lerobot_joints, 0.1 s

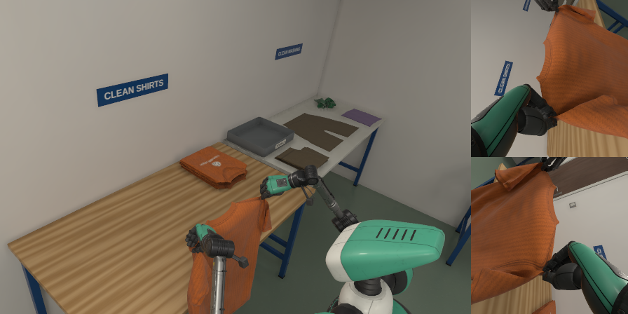R joints 75 45 -24 111 65 -87 -24, 571 -196 1113, 53 -15 -83, 50 85 16, 0, tips 15 43 125, 21 55 127, 5 43 123, -12 47 122, -28 49 110. L joints 90 60 -45 110 78 -72 -21, 574 213 1115, 53 16 -84, -51 85 -16, 0, tips 14 -38 125, 20 -52 126, 4 -50 127, -12 -47 122, -27 -49 110. Torso joints 181. Base. Camera 43 823 1964, 49 -71 -51, -78 -62 11
{"right_j1.pos": 75.1, "right_j2.pos": 44.8, "right_j3.pos": -24.0, "right_j4.pos": 111.3, "right_j5.pos": 65.5, "right_j6.pos": -86.7, "right_j7.pos": -23.6, "right_grip.pos": 0, "right_thumb_x.pos": 15.2, "right_thumb_y.pos": 43.1, "right_thumb_z.pos": 124.8, "right_index_x.pos": 20.6, "right_index_y.pos": 55.2, "right_index_z.pos": 126.5, "right_middle_x.pos": 4.6, "right_middle_y.pos": 42.8, "right_middle_z.pos": 123.3, "right_ring_x.pos": -12.2, "right_ring_y.pos": 46.5, "right_ring_z.pos": 121.5, "right_little_x.pos": -27.7, "right_little_y.pos": 49.3, "right_little_z.pos": 109.5, "left_j1.pos": 90.2, "left_j2.pos": 60.1, "left_j3.pos": -45.2, "left_j4.pos": 109.9, "left_j5.pos": 78.3, "left_j6.pos": -72.4, "left_j7.pos": -21.2, "left_grip.pos": 0, "left_thumb_x.pos": 14.4, "left_thumb_y.pos": -38.4, "left_thumb_z.pos": 125.2, "left_index_x.pos": 19.9, "left_index_y.pos": -51.8, "left_index_z.pos": 126.0, "left_middle_x.pos": 3.9, "left_middle_y.pos": -50.1, "left_middle_z.pos": 126.5, "left_ring_x.pos": -12.1, "left_ring_y.pos": -46.5, "left_ring_z.pos": 121.6, "left_little_x.pos": -27.2, "left_little_y.pos": -48.6, "left_little_z.pos": 109.5, "t1.pos": 181.2, "forward.pos": 0.0, "left.pos": 0.0, "turn_left.pos": 0.0}

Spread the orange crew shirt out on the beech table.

{"right_j1.pos": 72.1, "right_j2.pos": 44.6, "right_j3.pos": -25.1, "right_j4.pos": 109.5, "right_j5.pos": 64.2, "right_j6.pos": -83.8, "right_j7.pos": -25.5, "right_grip.pos": 0, "right_thumb_x.pos": 19.0, "right_thumb_y.pos": 75.6, "right_thumb_z.pos": 107.9, "right_index_x.pos": 19.5, "right_index_y.pos": 34.4, "right_index_z.pos": 117.1, "right_middle_x.pos": 4.9, "right_middle_y.pos": 38.4, "right_middle_z.pos": 120.1, "right_ring_x.pos": -12.2, "right_ring_y.pos": 46.5, "right_ring_z.pos": 121.5, "right_little_x.pos": -27.6, "right_little_y.pos": 49.2, "right_little_z.pos": 109.5, "left_j1.pos": 88.8, "left_j2.pos": 59.9, "left_j3.pos": -48.6, "left_j4.pos": 108.1, "left_j5.pos": 77.7, "left_j6.pos": -69.0, "left_j7.pos": -22.9, "left_grip.pos": 0, "left_thumb_x.pos": 18.9, "left_thumb_y.pos": -73.0, "left_thumb_z.pos": 108.6, "left_index_x.pos": 19.4, "left_index_y.pos": -31.4, "left_index_z.pos": 117.3, "left_middle_x.pos": 4.9, "left_middle_y.pos": -39.3, "left_middle_z.pos": 120.8, "left_ring_x.pos": -12.1, "left_ring_y.pos": -46.5, "left_ring_z.pos": 121.6, "left_little_x.pos": -27.1, "left_little_y.pos": -48.6, "left_little_z.pos": 109.5, "t1.pos": 180.4, "forward.pos": -0.1, "left.pos": 0.0, "turn_left.pos": 0.0}
